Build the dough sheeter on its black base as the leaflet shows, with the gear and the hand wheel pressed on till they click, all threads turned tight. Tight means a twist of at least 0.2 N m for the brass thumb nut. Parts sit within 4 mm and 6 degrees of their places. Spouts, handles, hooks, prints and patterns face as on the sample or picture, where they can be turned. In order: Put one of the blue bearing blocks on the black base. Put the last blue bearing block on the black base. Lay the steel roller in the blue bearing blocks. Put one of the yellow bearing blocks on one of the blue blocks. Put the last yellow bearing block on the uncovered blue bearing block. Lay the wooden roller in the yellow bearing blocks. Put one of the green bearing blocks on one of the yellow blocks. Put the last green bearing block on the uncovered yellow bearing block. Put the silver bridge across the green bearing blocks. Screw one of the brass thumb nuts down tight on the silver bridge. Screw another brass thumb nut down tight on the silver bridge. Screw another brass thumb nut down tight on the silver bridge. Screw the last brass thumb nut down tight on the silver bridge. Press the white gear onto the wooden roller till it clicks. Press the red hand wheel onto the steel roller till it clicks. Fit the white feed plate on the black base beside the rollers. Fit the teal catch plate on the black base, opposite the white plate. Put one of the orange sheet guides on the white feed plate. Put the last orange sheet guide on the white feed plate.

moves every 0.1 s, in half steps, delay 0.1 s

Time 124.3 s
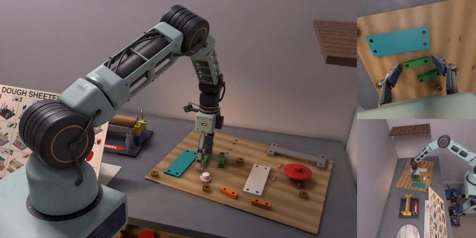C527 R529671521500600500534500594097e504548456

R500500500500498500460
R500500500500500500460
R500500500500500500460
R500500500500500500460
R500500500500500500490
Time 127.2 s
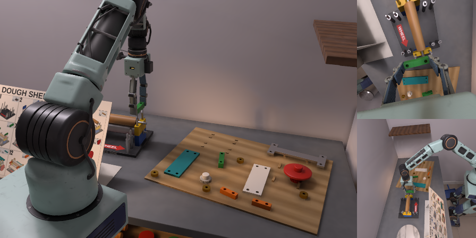C527 R463633550501600500529500596075e468533469

R404490542
R404490542500496500500
R401494544
R407500541
R422510534503498500500
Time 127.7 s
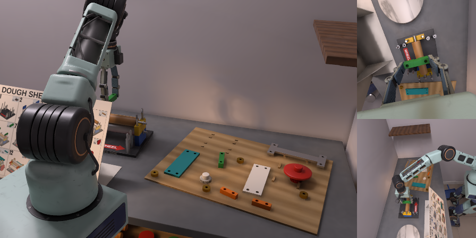C527 R439630560501600500527500596075e455541477

R446518523
R472518512
R493518504
hold
R500504500
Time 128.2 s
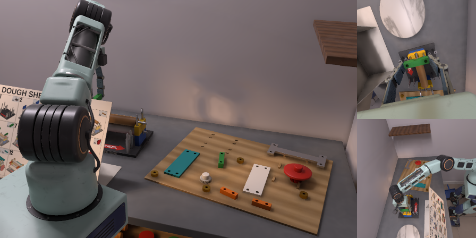C527 R426635566501600501526499597075e446550482

hold
hold
hold
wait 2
R501506501
R501514501
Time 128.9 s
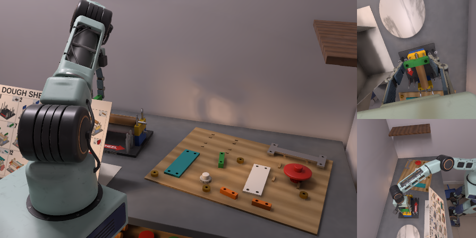C527 R426635566501600501526499597075e446550482

R501520501
R500518500
R500518500
R500518500
R500518500
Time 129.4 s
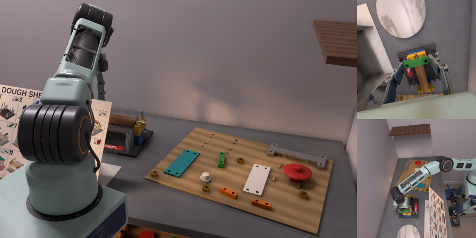C527 R426640566501600501526499597075e446552483

R501516499
R501510499
hold
hold
R500516500
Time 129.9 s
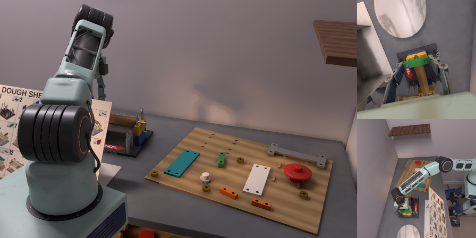C527 R426643566501600501526499597075e447553483

R500534500
R500534500
R500520500
R500508500
hold
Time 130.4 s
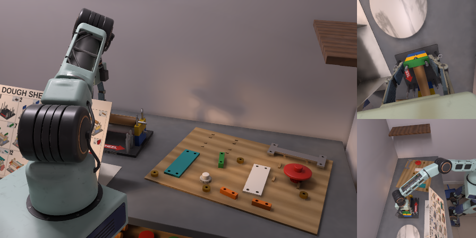C527 R426648566501600501526499597075e447555484

hold
R500504500499500499510
R500504500499500499509
hold
hold
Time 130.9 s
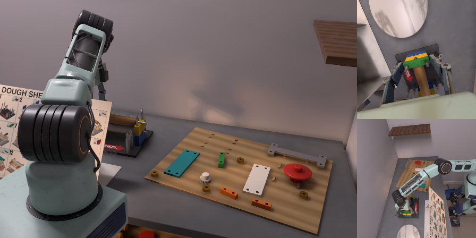C527 R426649566501600500526500597084e446556484

hold
hold
R500478500
R503452500
R511430497
R525426491
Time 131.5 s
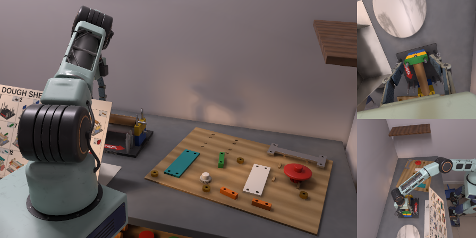C527 R427642566501600500526499597084e446554483

R554436480
R580460470499498501503
R594480467e567456467
R596492464500498500500
R596500464500496500500
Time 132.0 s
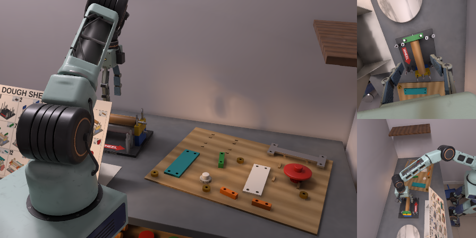C527 R448630558501600501525499597087e461538474

R599504464
R599508464499498501500
R598510466500498500503
R596514464500498500500
R598514466500498500500
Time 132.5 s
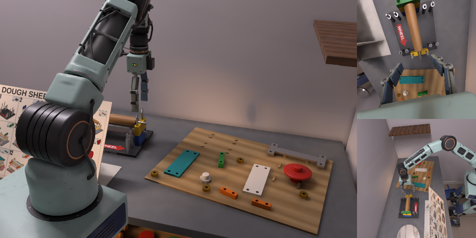C527 R472632549500600501522499597090e473533467

R598514466500498500500
R599514464499498499503
R596514464499498499500
R595516466500498500500
R596518464500498500500
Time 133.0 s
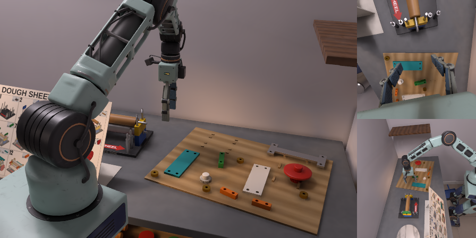C527 R502636538500600500520500598093e488532459

R596518464500496500500
R594522467
R595526466500498500504
R592532466
R589538466
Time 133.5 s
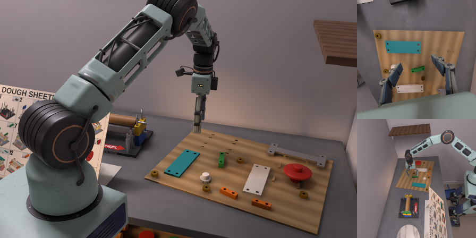C527 R525642529500600500518500598097e497537455

R582550470499498499500
R573560475
R549562483501498499500
R524554489
R507540496
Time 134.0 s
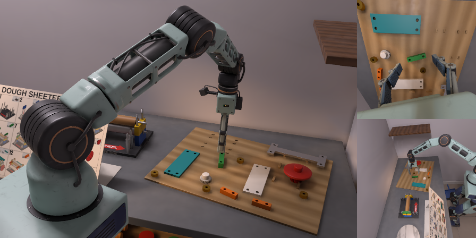C527 R543657523499600500516500599097e508548453

R501524501
R500510503
R500502500
hold
hold
hold
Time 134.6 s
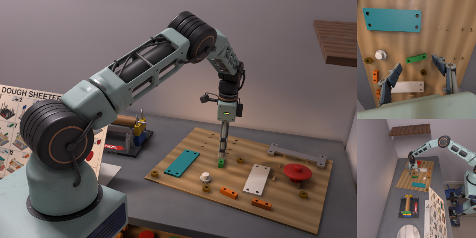C527 R544661523500600500516500599097e509551454

R499516499
R499532499
R499542499
R500538500
R500526500
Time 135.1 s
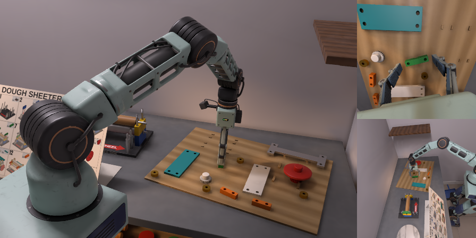C527 R544669522500600500516500599097e510555455

R500516500
R500508500
hold
R500500500
R500498500500500500460
R500500500500500500460
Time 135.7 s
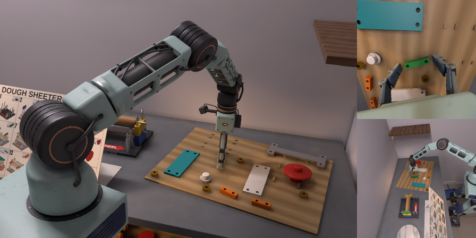C527 R544671522500600500516500599097e510557456

R500500500500500500460
R500500500500500500460
R500500500500500500460
R500500500500500500490
R500500500500500500490
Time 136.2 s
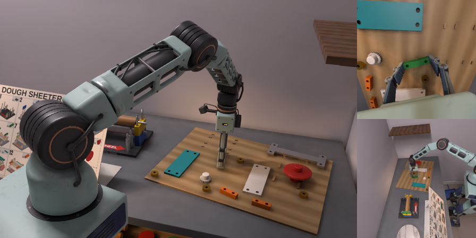C527 R544671522500600500516500599075e510557456

R500500500500500500490
hold
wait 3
R500476500
R499450501
R490422505
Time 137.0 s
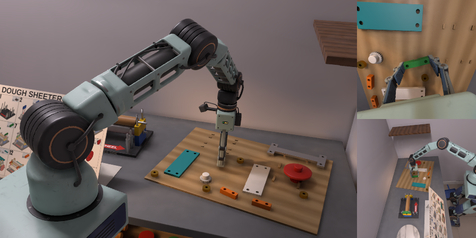C527 R544668523500600500516500599075e510555455

R478410509
R462406517
R446414523499502501500
R433428531
R423438535499502501500
